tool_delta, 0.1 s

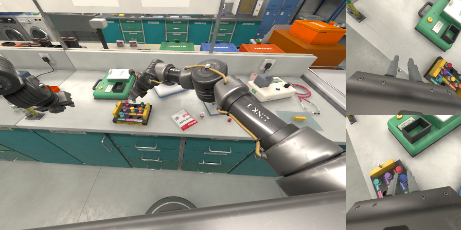R -241 468 552, -62 73 28, 42 0 91, 20. L -494 402 404, -26 80 54, 90 0 43, 26. Base. Camera 578, 0 76 65, 100 0 0

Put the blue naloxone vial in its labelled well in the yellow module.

R486499517500500500494 L500500500 B500500500
